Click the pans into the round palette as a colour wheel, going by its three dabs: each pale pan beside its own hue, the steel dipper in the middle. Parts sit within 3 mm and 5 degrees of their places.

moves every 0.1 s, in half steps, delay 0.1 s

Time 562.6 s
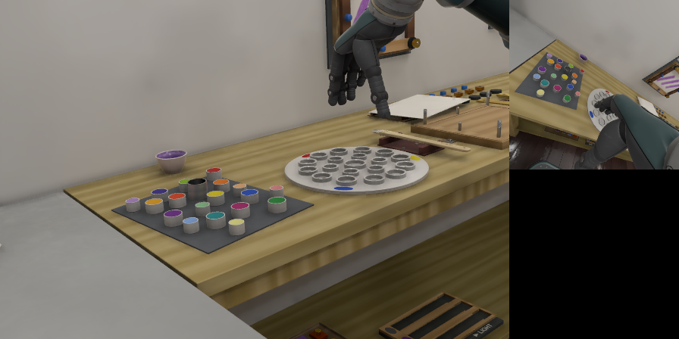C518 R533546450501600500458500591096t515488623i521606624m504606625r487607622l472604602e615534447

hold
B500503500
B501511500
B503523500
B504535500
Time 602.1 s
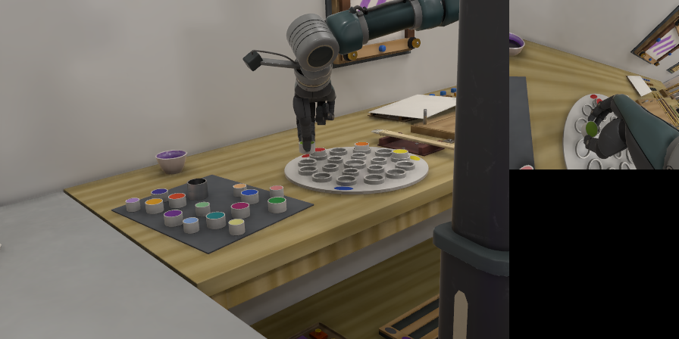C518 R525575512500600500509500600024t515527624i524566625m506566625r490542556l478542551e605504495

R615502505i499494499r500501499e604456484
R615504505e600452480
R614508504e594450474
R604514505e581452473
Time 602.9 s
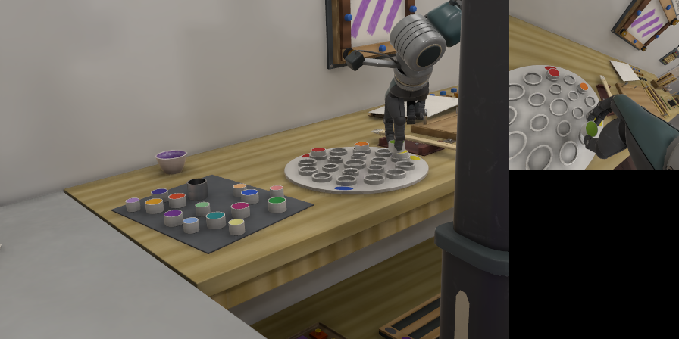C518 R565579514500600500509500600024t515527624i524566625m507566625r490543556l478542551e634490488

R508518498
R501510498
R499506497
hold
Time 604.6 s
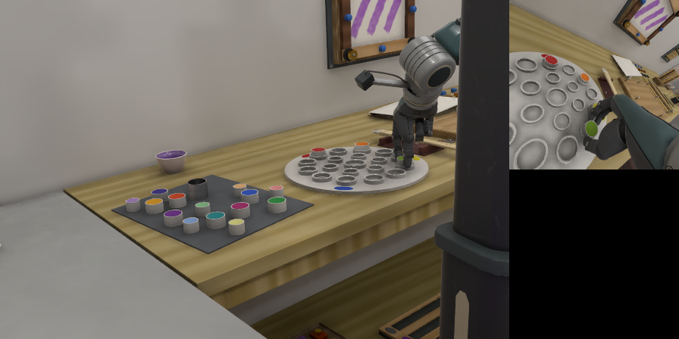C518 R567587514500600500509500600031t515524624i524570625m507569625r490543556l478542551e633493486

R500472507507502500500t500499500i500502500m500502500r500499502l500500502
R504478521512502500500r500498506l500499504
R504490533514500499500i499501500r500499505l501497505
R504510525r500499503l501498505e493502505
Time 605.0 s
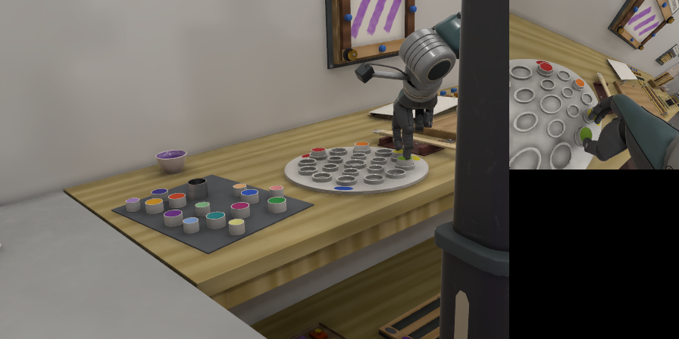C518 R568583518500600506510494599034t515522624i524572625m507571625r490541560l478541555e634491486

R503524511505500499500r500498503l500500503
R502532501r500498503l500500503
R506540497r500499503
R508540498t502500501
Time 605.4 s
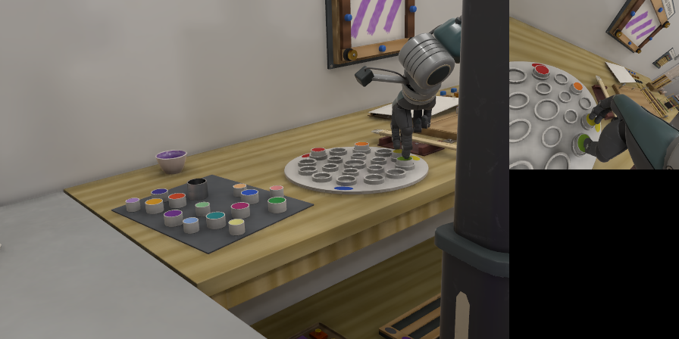C518 R568584520500600508509492599033t513523623i523572625m507571625r490539564l478540559e633492487

R509540501501500498500t503499502r500501501
Rr500501501
Rt503497503r500501501
Rt503498503
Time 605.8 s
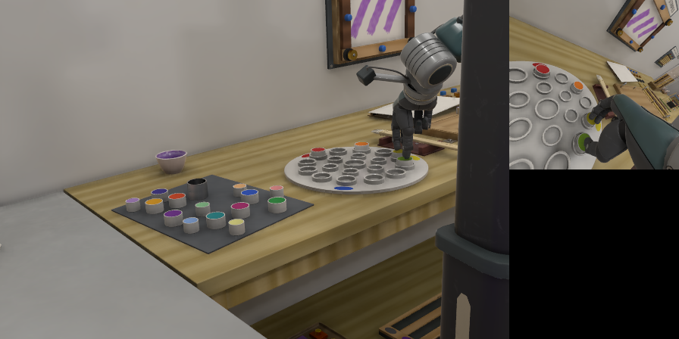C518 R568585520499600507509493599034t514523623i523572625m507571625r490540565l478539559e634491487

R507526500
R506504497t504499503
R497484494505498496500t501498501r500500501l500500501
R481468484505492496500t499500499i500499500
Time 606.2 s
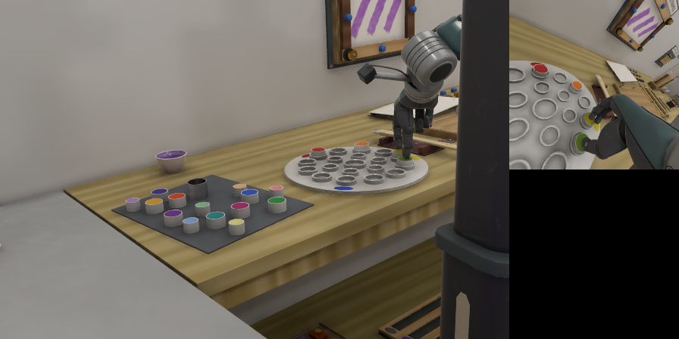C518 R569584520500600506509494599035t517522626i523572625m507571625r490540566l478539559e635491486

R458460469504486498500t498501499
R436466451501484498500e481508512
R420476439498482499500e465522517
R412486437497482501500e454534515
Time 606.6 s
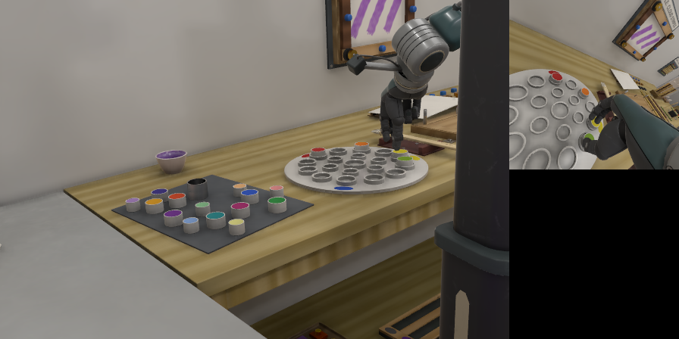C518 R558577512500600507498493600034t515522625i523571625m507571625r490540566l478539560e631493488

R413494435497482501500e450540510
R413496435498482499500e442544508
R412498437498482499500e438544508
R410500436497482498500e432546505
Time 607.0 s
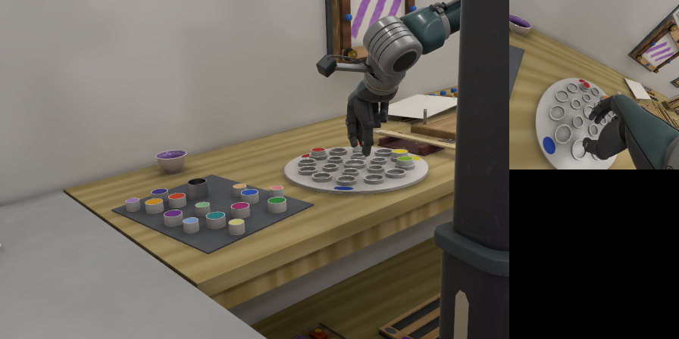C518 R540576500500600505486495599034t515522625i523571625m507571625r490540566l478539560e619501490

R410500436496484500500e429544503
R411500434497484501500e427540499
R413502435497482501500e425538498
R412504437498482499500e422536494
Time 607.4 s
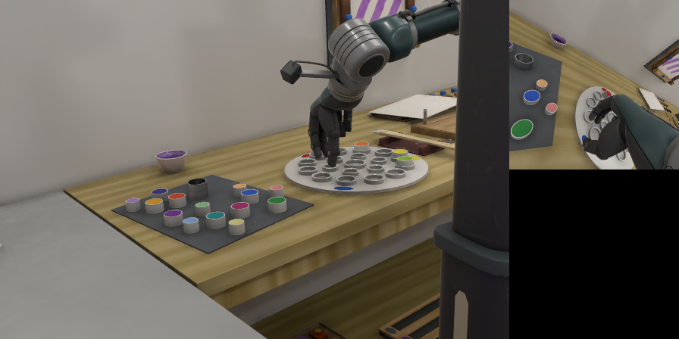C518 R522576488500600503474497597034t515522625i523571625m507571625r490540566l478539560e604510490

R415508439498482499500e423534490
R419514444497482501500e429528486
R435520453497484501500e443522487
R453526466497486501500
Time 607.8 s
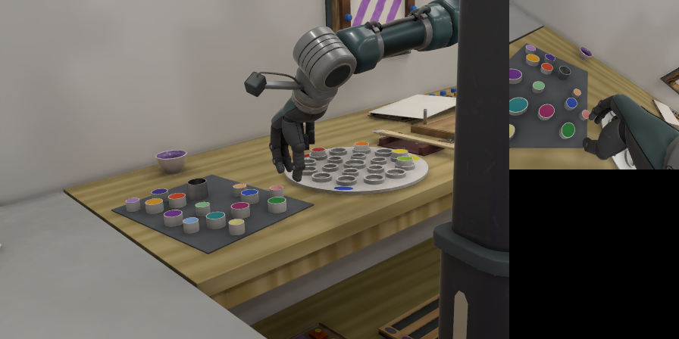C518 R506579477500600501463499593034t515522625i523571625m507571625r490540566l478539560e590516488

R472526477498490499500
R486522487
R496514495
R499508497
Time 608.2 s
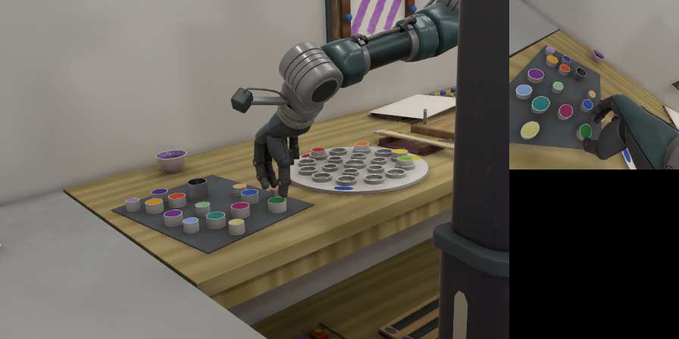C518 R503584474500600500459500591034t515522625i523571625m507571625r490540566l478539560e586518486

R499504497
hold
R498500499
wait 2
R501508498
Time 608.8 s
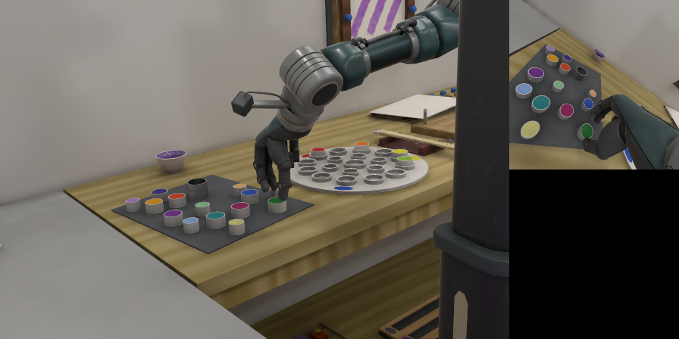C518 R503584474500600500459500591034t515522625i523571625m507571625r490540566l478539560e586518486

R501518498
R501526498
R499524497t500503500i500498500m500498500
R498518496t500506500i500496500m500496500
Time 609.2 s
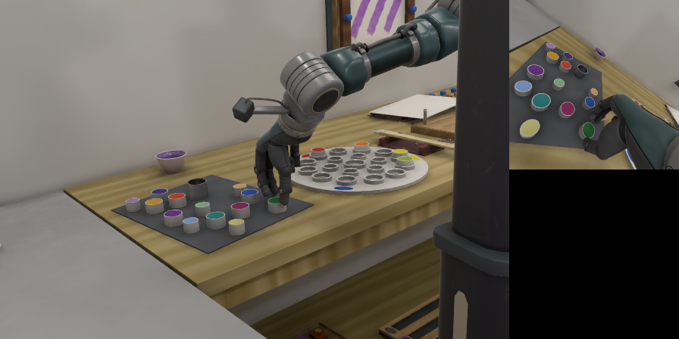C518 R503588474500600500459500591033t515523625i523571625m507571625r490540566l478539560e586519485

R499510497i500496500
R499502497t500505499i500496500m500496500
R501496498t500502499i500499500m499500500
R501486498t501510498i500496499m500497499r500500498l501500499
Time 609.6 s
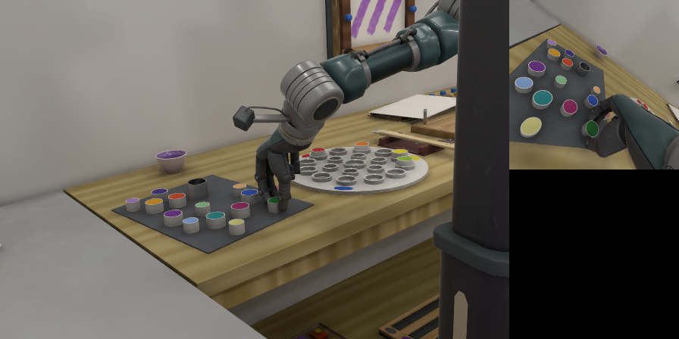C518 R503589474500600500459500591026t515526625i524568626m507568625r490540566l478539560e586519484

R501474498t501518495i499493498m500493497r500500497l501500497e502490513
R508458502t502522493i499490497m500490496e509484519
R522450510500502500500r500500497e524478523
R549450524i498489497m499489497r500500497l501500498e550472525
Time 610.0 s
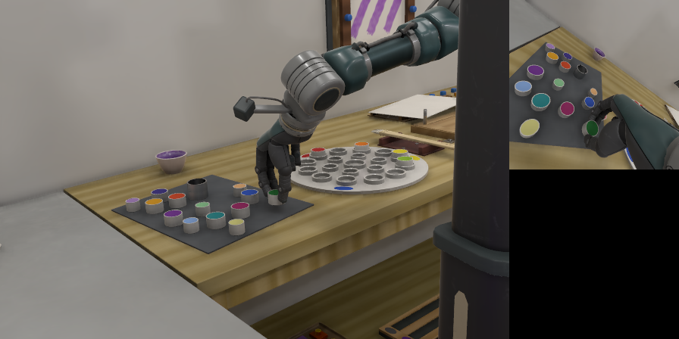C518 R504585474500600500459500591024t515529624i524567625m507568625r490540564l479539558e587518486

R568460535500504500500l501500498e574464525
R582474541500504500500r500500497l500500498e587458521
R586484543500504500500m500490496r500500497l500500498e590452516
R588492544e592450510
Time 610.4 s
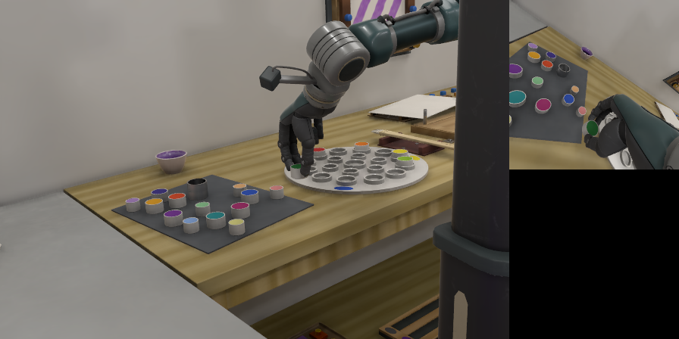C518 R518576482500600500461500592023t515529624i523567625m506567625r490540560l479540555e604509491

R588494544500504500500r500501497l500501498e590448504
R588498544e586444499
R588502544500504500500e582442495
R587506546t501520494r499501499l500501498e579442488
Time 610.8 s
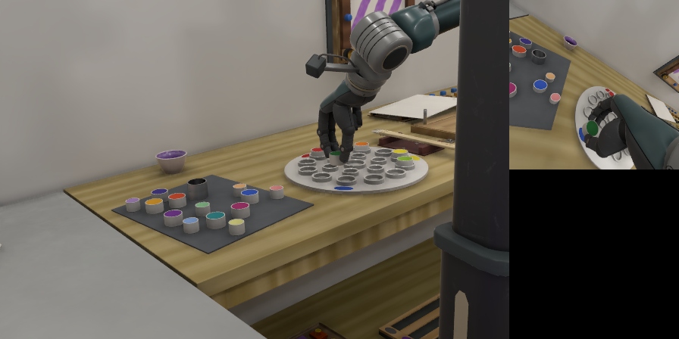C518 R536575491500600500463500593023t515529624i523567625m506567625r490541557l479540553e622498491

R586508543501504498500e574444485
R582512541e564448482
R576518537500504500500i499489497r500502499e552456482
R557526529
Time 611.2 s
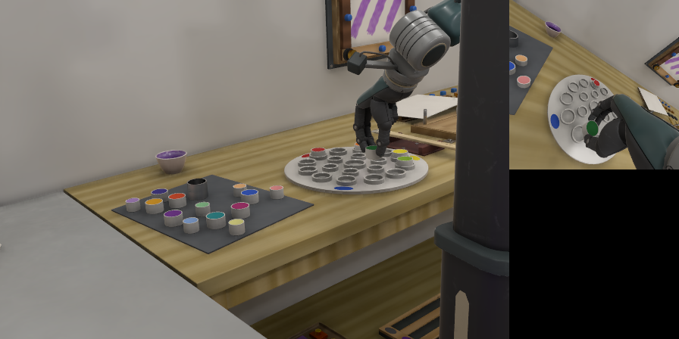C518 R553577500500600500465500594023t515529624i523567625m506567625r490541557l478541551e634488488

R538528518500502500500
R518526508
R506520501
R499512497
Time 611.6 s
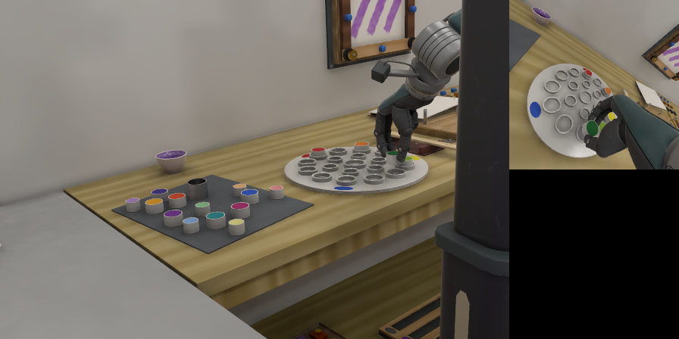C518 R560583504500600499466500594023t515529624i524567625m506567625r490543556l478541551e636487487

hold
R498502499
R498500499
hold
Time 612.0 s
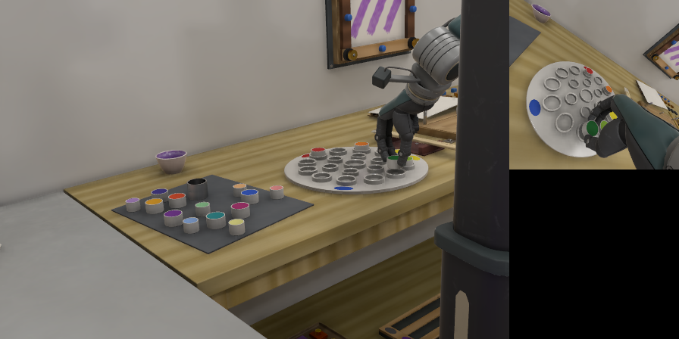C518 R560584504500600500466500594023t515529624i524567625m506567625r490543556l478541551e636488487

hold
hold
R500506496
R500512496
R500516496
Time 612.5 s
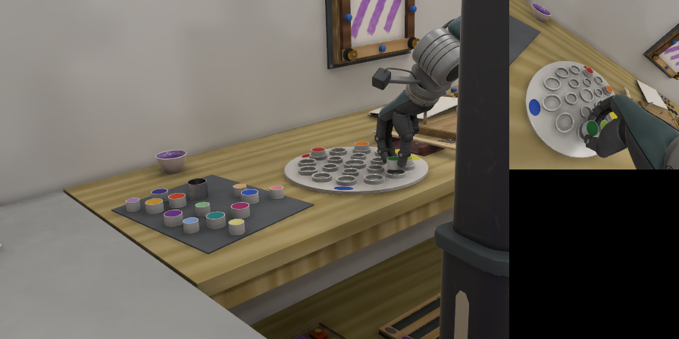C518 R560585504500600500466500594023t515529624i524567625m506567625r490543556l478541551e636489487

R498514496t501515496i499492498m500493498
R499512497t500505499i500497499m500497499
R499508497t500499500i500501500m500501500
Rt500499500i500502500m500501500
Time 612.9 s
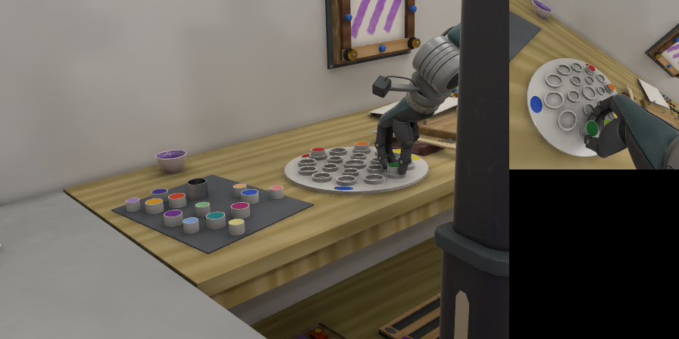C518 R560587504500600500466500594025t515527624i524567625m506567625r490543556l478541551e635490486

Rt500499500i500503500m500502500
R499498497t500498500i500503500m500503500
R498492499t500497499i500503500m500504500
R499482502504500500500i500501500m500504500
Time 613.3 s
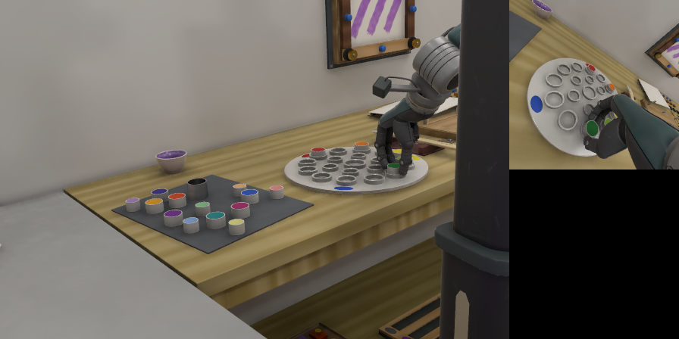C518 R560587503500600500466500594031t515525624i524571625m506570625r490543556l478541551e635490486

R498474508508500502500t500497500m500501500r500499504l500500502
R493478519511500504500r500499503l500499503
R488488532513500505500r500498507l501498506e496496507
R491508527i500501500r500500504
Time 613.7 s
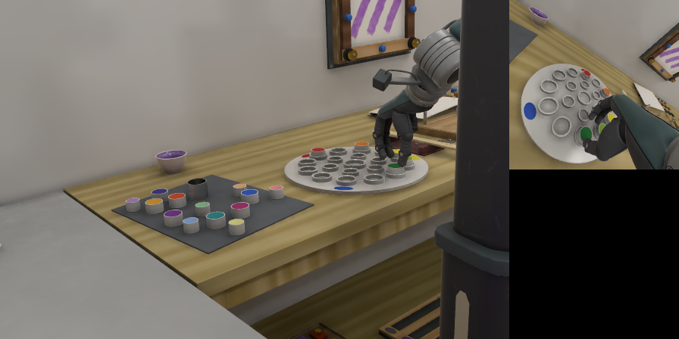C518 R560583507498600505466494594034t515522624i524571625m506572625r490542559l478541553e636489486

R496524514r500501504l500500503
R502532501m500500501r500500502l500500502
R504540500t502502500l500500502
R506542501r500499501
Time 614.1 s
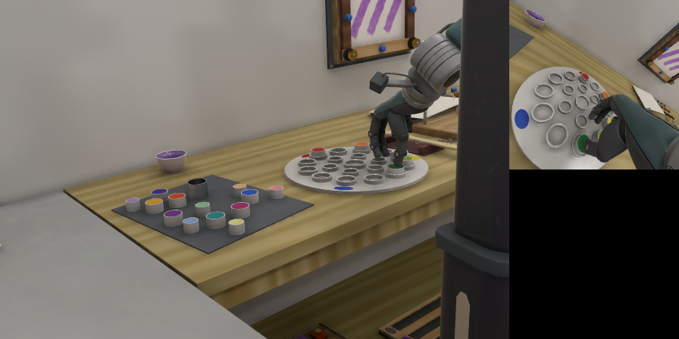C518 R558584509497600507466492594035t513522623i524572625m506572625r490542564l478539558e634489487

Rt503501502r500499501
hold
Rt504500503r500499501
hold
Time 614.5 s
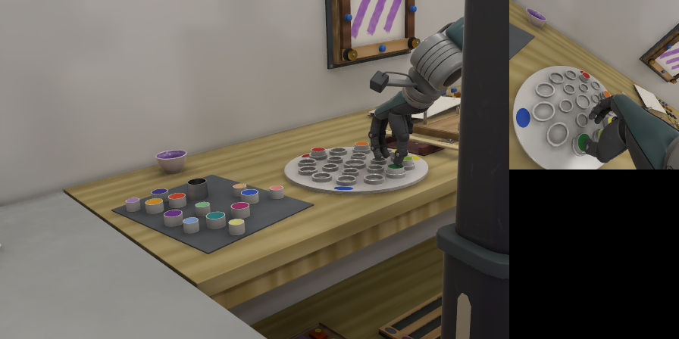C518 R559585509497600505466494594035t513522623i524572625m506572626r490540565l478539559e634489487

R506528501507502500500
R506506501t505502502
R497486498t502499501m500499500r500500501l501500501
R481468489t500501500i500499500
